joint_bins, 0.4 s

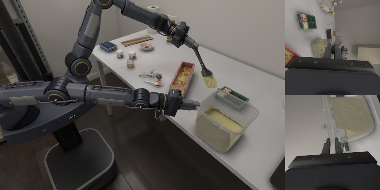R joints -49 99 -11 14 4 2 84, 617 464 158, 63 76 -17, -12 -12 -98, 13. L joints 86 16 23 83 72 48 -30, 420 679 276, 94 15 -31, 33 -15 93, 9. Torso joints 503. Camera 873 6 654, -60 45 -66, 62 78 -3

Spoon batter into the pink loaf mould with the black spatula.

128 128 128 128 128 128 128 24 78 172 120 49 64 144 181 0 128
